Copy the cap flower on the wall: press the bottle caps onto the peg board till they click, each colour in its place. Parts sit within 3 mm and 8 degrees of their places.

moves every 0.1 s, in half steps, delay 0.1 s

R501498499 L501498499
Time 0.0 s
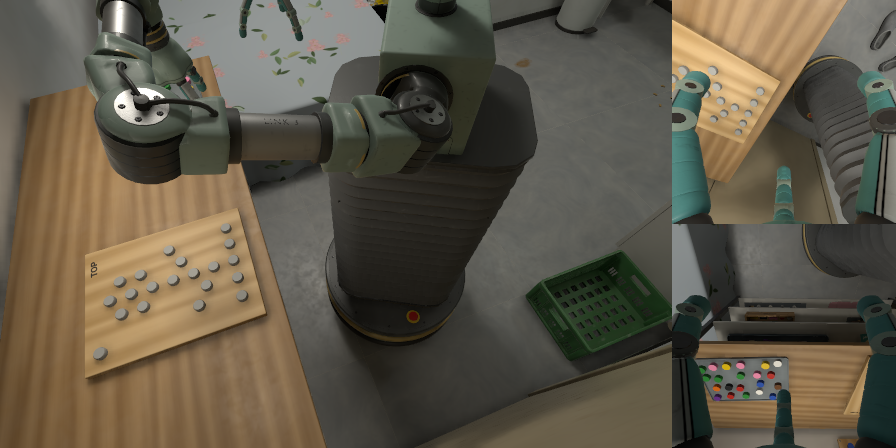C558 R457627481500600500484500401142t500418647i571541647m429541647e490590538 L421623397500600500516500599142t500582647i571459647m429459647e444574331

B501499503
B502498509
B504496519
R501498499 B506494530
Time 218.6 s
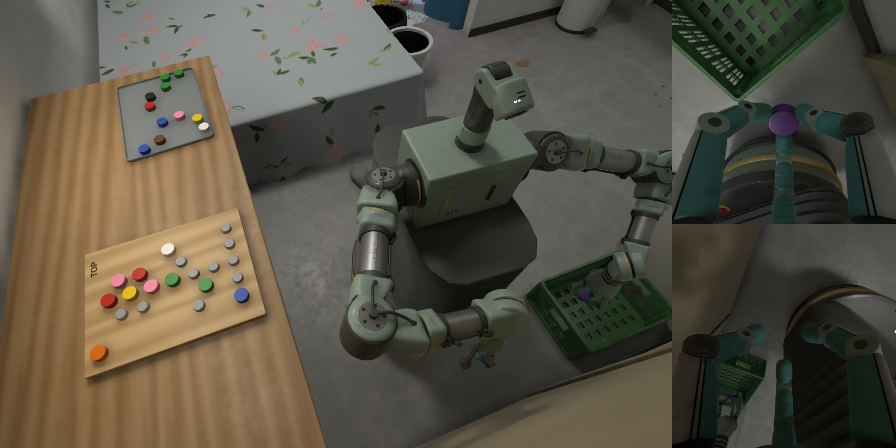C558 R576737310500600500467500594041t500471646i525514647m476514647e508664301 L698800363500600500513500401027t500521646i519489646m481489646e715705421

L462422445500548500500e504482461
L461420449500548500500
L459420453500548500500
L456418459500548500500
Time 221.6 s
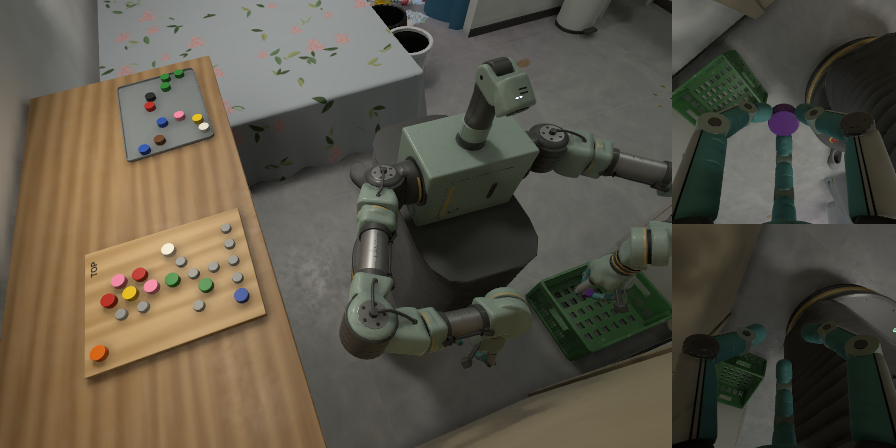C558 R576733310500600500467500594041t500471646i525514647m476514647e508660301 L656730343500600500405500469027t500521646i519489646m481489646e711676385

R499436501e500440500 L499436501e499440496
R499426501e501434501 L499426501e499434496
R499422501e500432503 L499422501e499432496
R499432501e501440501 L499430501e499440496
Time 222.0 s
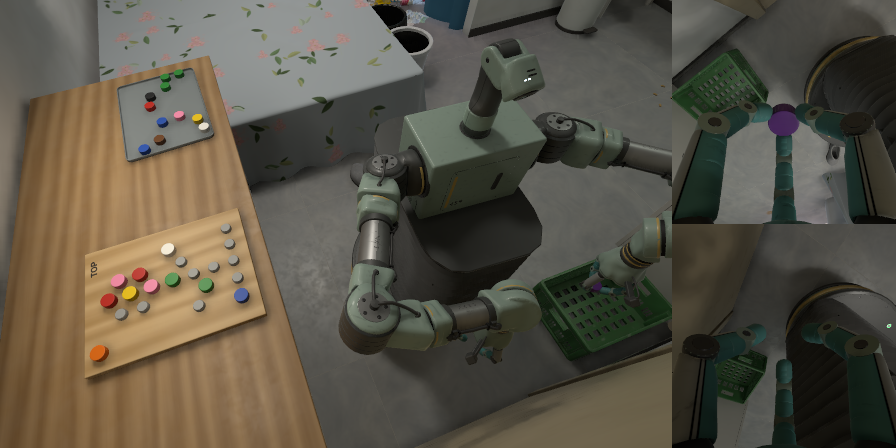C558 R576723310500600500467500594041t500471646i525514647m476514647e508652301 L656721343500600500405500468027t500521646i519489646m481489646e711669385

R499442501e501448499 L499440501e500446497
R499442501e501446499 L499442501i491504496e500444497
R499440501e501444499 L499440501e500442497
R499436501e501440499 L499436501e500440497
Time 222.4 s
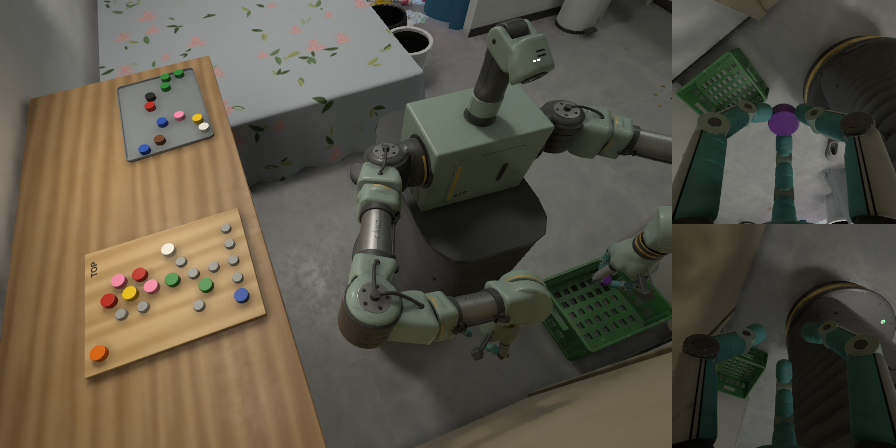C558 R576713310500600500467500594041t500471646i525514647m476514647e508642302 L656711343500600500405500469027t500521646i519489646m481489646e711659385

R499438501e501440499 L499436501e500440497
R499438501e501440499 L499436501e499440496
R499438501e501442499 L499438501e499440496
R499438501e501442499 L499438501e499440496
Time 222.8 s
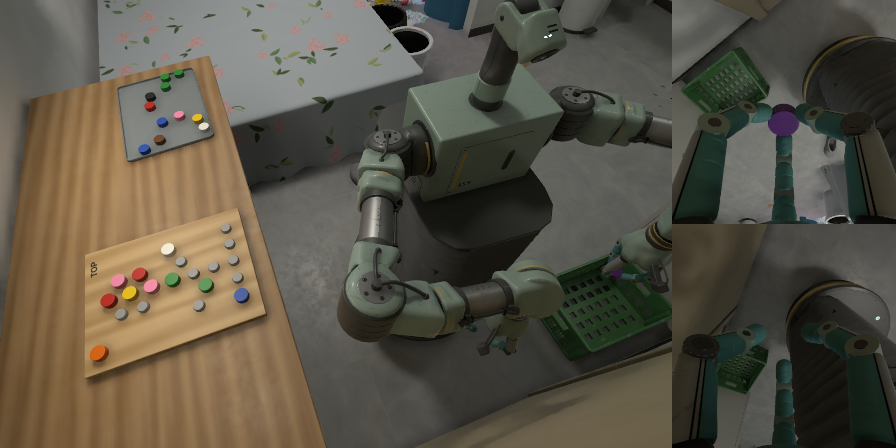C558 R576703310500600500467500594041t500471646i525514647m476514647e508632302 L656701343500600500405500468027t500521646i518489646m481489646e711649385

R499436501e501440499 L499436501e499438496
R499436501e501440499 L499436501e499438496
R499436501e500440500 L499434501e499438496
R499440501e501444499 L499438501e500442497
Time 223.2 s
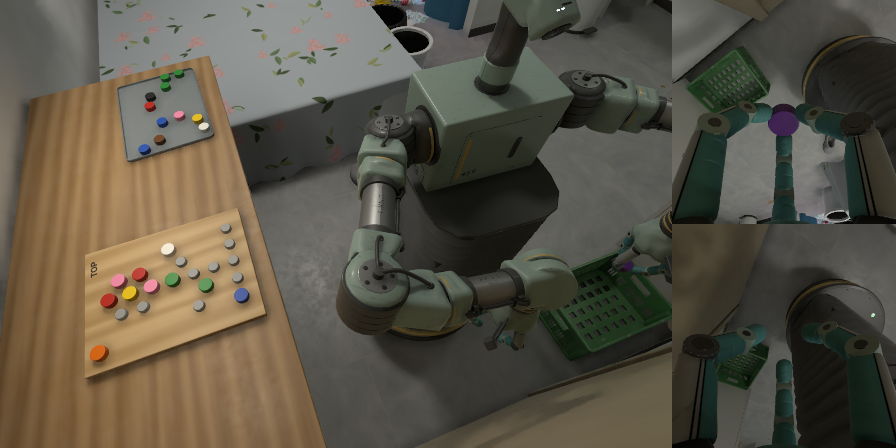C558 R576692310500600500467500594041t500471646i525514647m476514647e508620302 L656689343500600500405500469027t500521646i518489646m481489646e711636385

R499442501e501444499 L499440501e500444497
R499440501e501444499 L499440501e500444497
R499438501e501442499 L499440501e499442496
R499438501e501442499 L497440503e499440496
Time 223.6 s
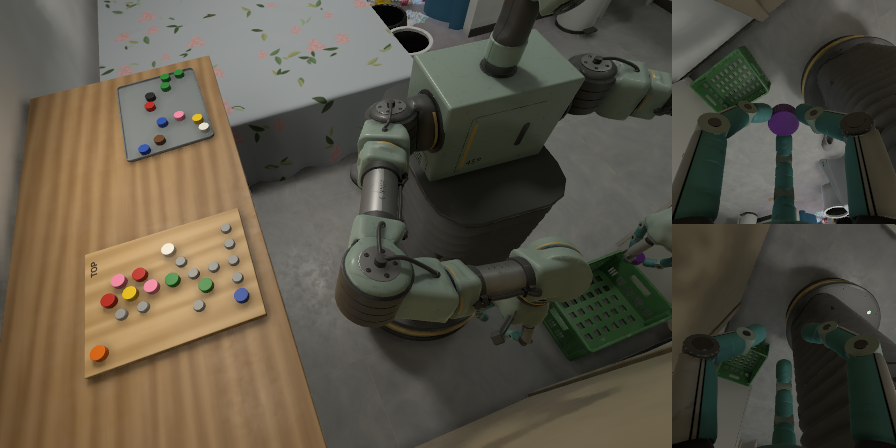C558 R576684310500600500467500594041t500471646i525514647m476514647e508613302 L656681343500600500405500468027t500521646i518489646m481489646e711629385

R499444501e501446499 L497444503e499444496
R499452501e503450497 L497450503e500448497
R499462501e501462499 L499462501e502460496
R499474501 L499474501
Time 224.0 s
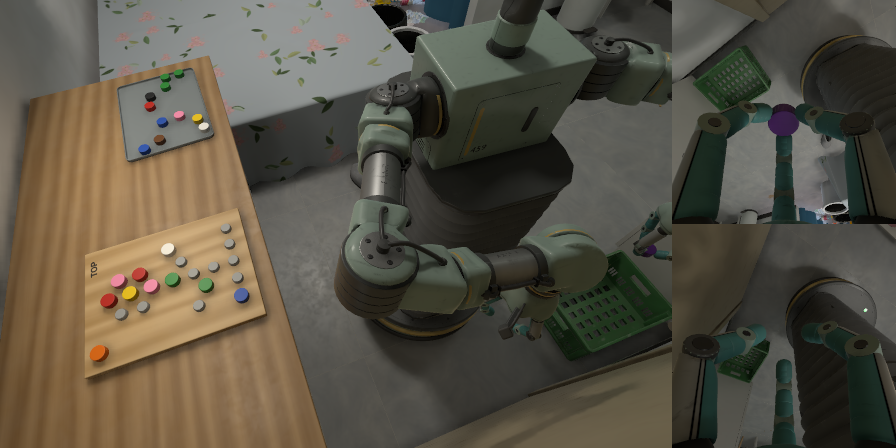C558 R576675310500600500467500594041t500471646i525514647m476514647e508603301 L656672343500600500405500469027t500521646i518489646m481489646e711620385

L499486501
hold
hold
hold
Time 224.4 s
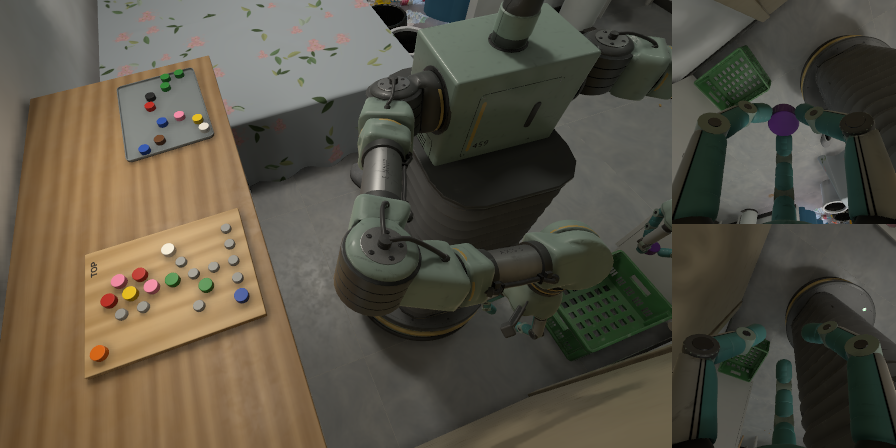C558 R576673310500600500467500594041t500471646i525514647m476514647e508600301 L656670343500600500405500468027t500521646i518489646m481489646e711616386

hold
B500499498
B498493490
B495483477
B492472462
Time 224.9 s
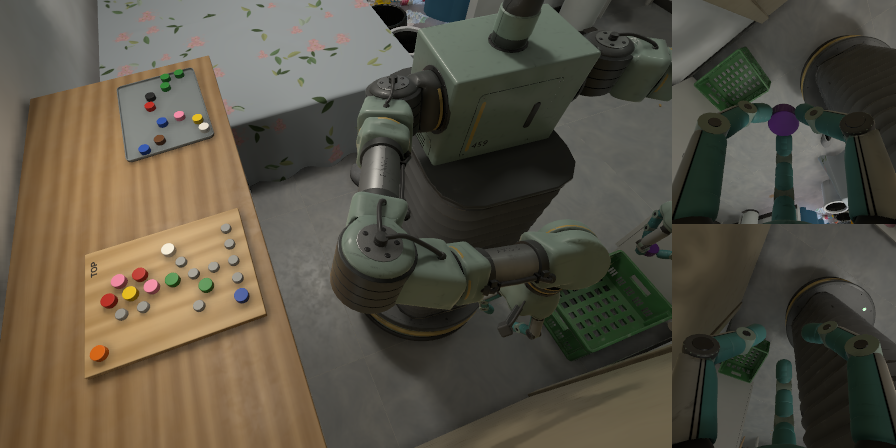C558 R571673310499600500469500595041t500471646i525514647m476514647e501600303 L652671341499600500404499471027t500521646i518489646m481489646e707616381

B489462448
B486454436
R494496503 B483449429
B482446425
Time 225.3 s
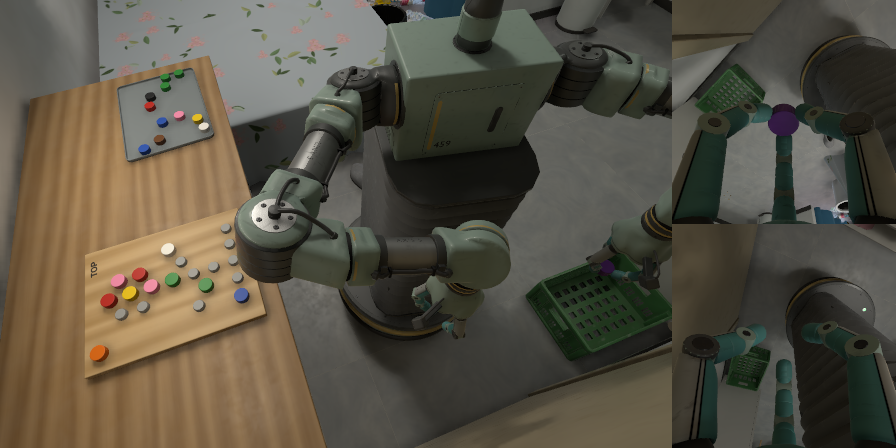C558 R533673312500600500486500599041t500471646i525514647m476514647e464600318 L618670329500600500401500488027t500521646i518489646m481489646e681616359

B482445424
B482447425
Li492505496 B484452431
B486458440
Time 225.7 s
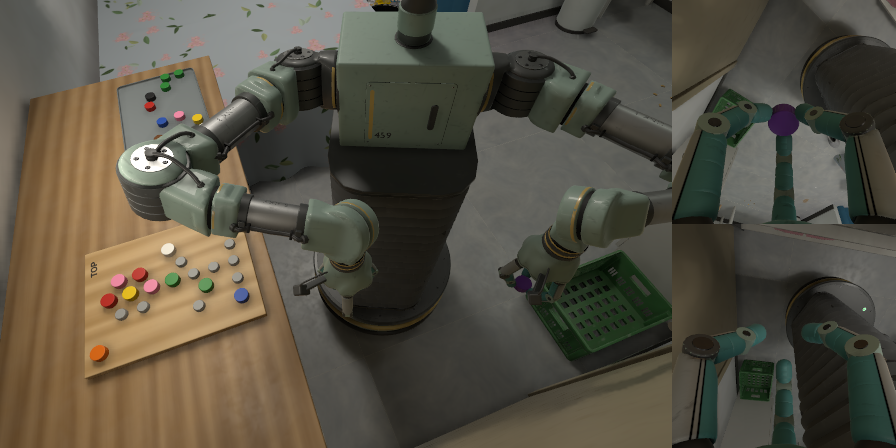C558 R494673323500600500505500600041t500471646i525514647m476514647e433600337 L581670323500600500400500507027t500521646i518489646m481489646e653616344

B490466452
B493475466
B496486481
B499495490
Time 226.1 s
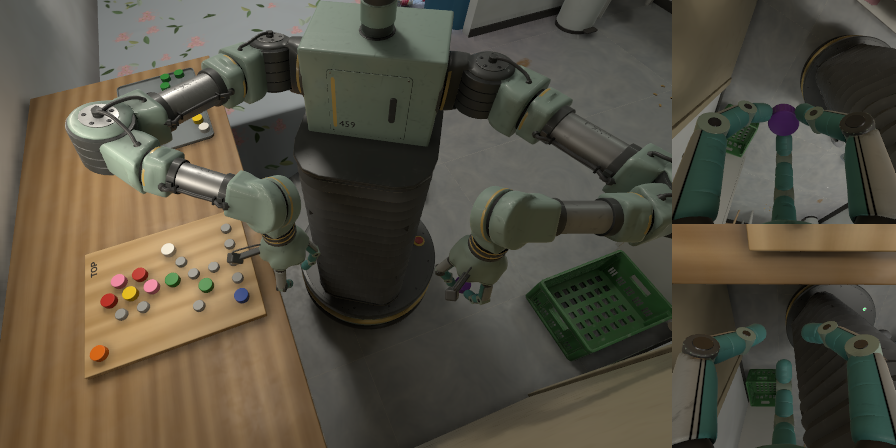C558 R469673335500600500518500598041t500471646i525514647m476514647e406600360 L554670323500600500402500520027t500521646i519489646m481489646e624616333

B502500486
B505499472
B508497455
B510495442
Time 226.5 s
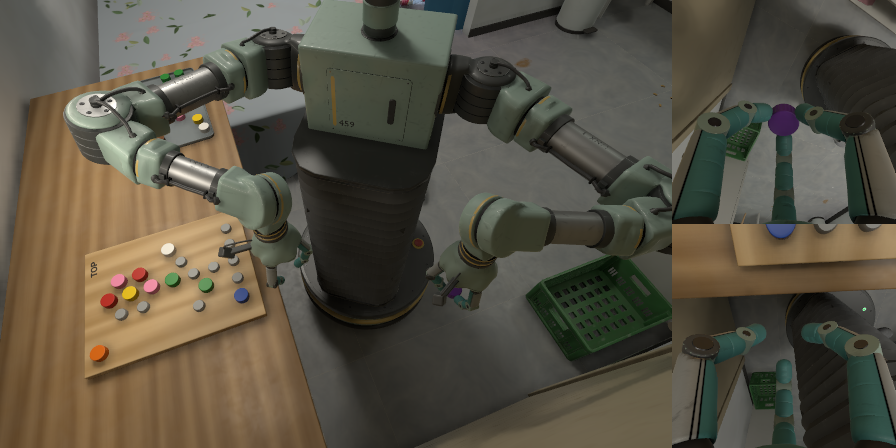C558 R463672336499600500525500597041t500471646i525514647m476514647e401600367 L547670319499600500404499527027t500521646i519489646m481489646e616616324

B511493433
B511493427
B512493425
B512494426
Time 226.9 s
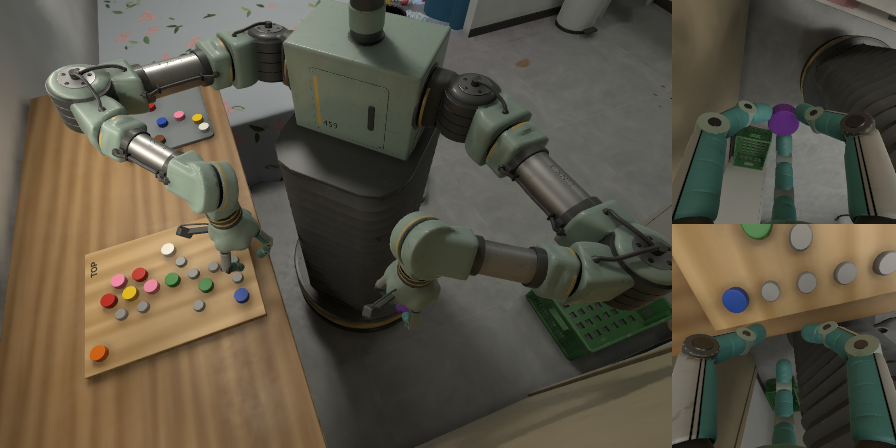C558 R441673346500600500544500590041t500471646i525514647m476514647e387600389 L520670312500600500411500546027t500521646i519489646m481489646e589616302

B511494432
B509495441
B507496453
B505497467
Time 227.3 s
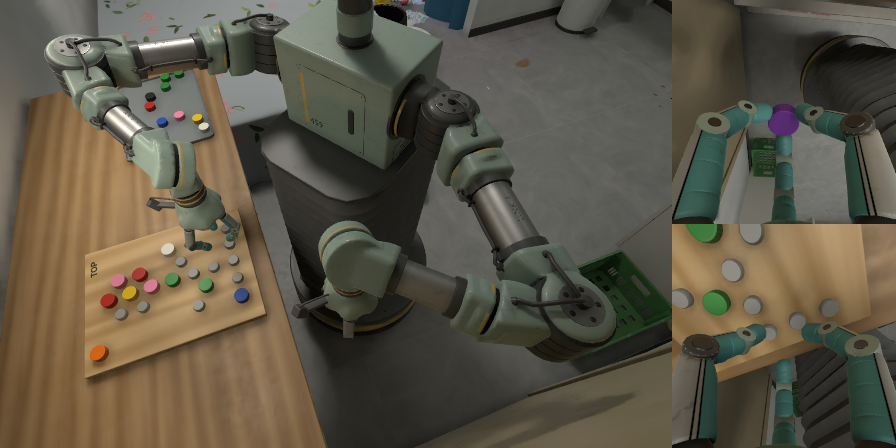C558 R425673357500600500559500581041t500471646i525514647m476514647e379600409 L497670310500600500420500561027t500521646i519489646m481489646e563616288

B503498483
hold
hold
R492496521500498500500 L494498505 B500500500
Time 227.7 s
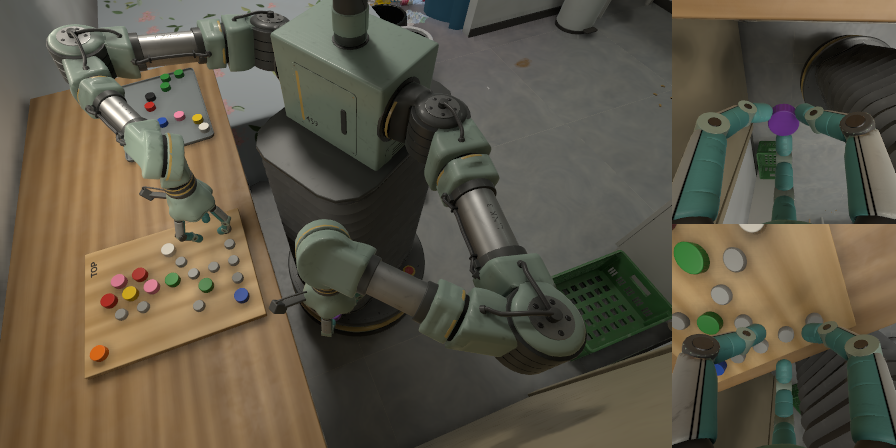C558 R422673360500600500561500579041t500471646i525514647m476514647e378600412 L493670310500600500422500563027t500521646i519489646m481489646e558616286

R477496543500494500500 L484500512
R458496578500490500500 L468502522
R446496603500488500500 L455502531
R440496623500486500500 L445504538
